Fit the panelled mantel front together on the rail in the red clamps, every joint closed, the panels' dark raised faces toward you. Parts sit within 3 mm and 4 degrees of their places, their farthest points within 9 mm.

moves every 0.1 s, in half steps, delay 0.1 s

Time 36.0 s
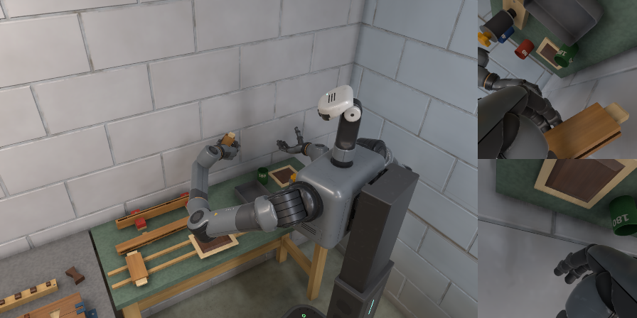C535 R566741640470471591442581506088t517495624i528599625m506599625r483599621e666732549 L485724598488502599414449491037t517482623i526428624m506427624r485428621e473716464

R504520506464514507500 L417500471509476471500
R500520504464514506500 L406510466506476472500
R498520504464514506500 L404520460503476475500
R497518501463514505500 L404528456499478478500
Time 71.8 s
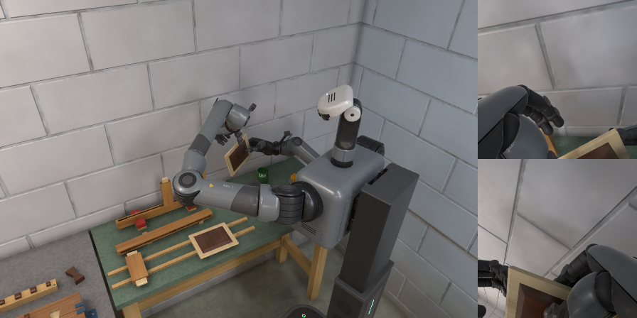C535 R509721584428490431431501572006t517535623i524557625m506557624r486558620e628753546 L496700569525593527581496441049t516486624i527420625m506420625r484420621e464676464

L514500504498510514500
L506500501
R499500497 L501500498499500502500
hold
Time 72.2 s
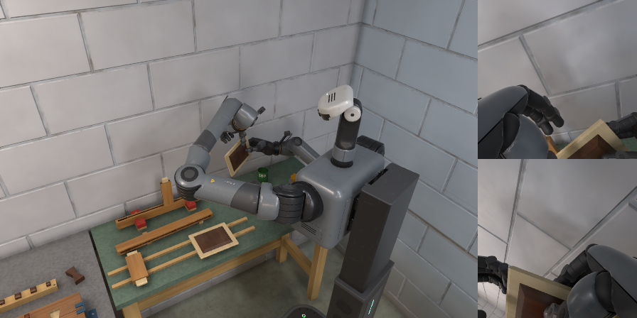C535 R509721584428490431431501572006t517535623i524557625m506557624r486558620e628753546 L498700570516596523576504435049t516486624i527420625m506420625r484420621e465674467

hold
R500498500 L498510499500500496500t500497500i500503500m500503500r500503500
L497522501499498493500t500494500i500505500m500505500r500505500
L496530500500498491500i500505500m500505500r500505500
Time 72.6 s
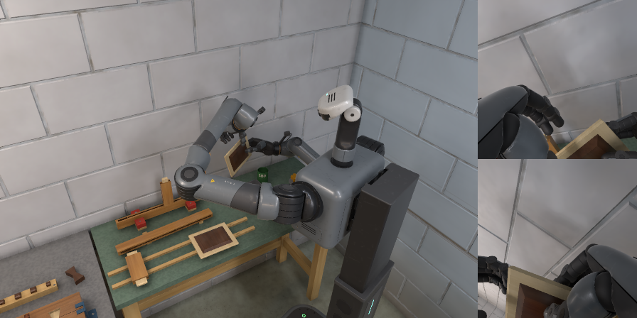C535 R509721583428490431431501572006t517535623i524557625m506557624r486558620e628753546 L498701570516596523576503436048t516486624i526421625m506421625r484420621e465674467

R500500500 L497532501500498491500t500495500i499505500m500505500r500505500
L499530502499498493500t500496500i499506500m500505500r500505500
L503528503500498496500t500495500i499506500m500505500r500505500
L506528505t500495500i499506500m500505500r500505500
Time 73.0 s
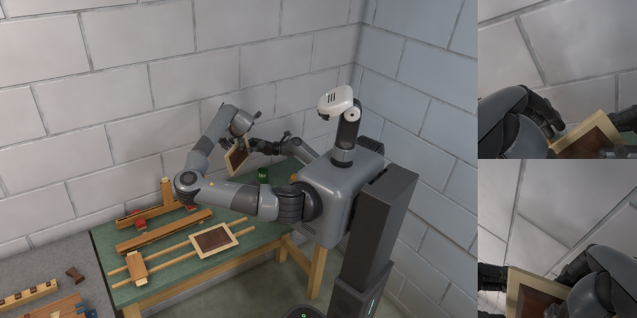C535 R509721583428490431431501572006t517535623i524557625m506557624r486558620e628753546 L498708570522595523577498437035t516479624i526428625m506428625r485427621e465678466

L506526505t500495500i499506500m500505500r500505500
L506522505t500495500i499506500m500505500r500505500
L505518504t500495500i499506500m500505500r500505500
L504510502t500494500i499506500m500505500r500505500
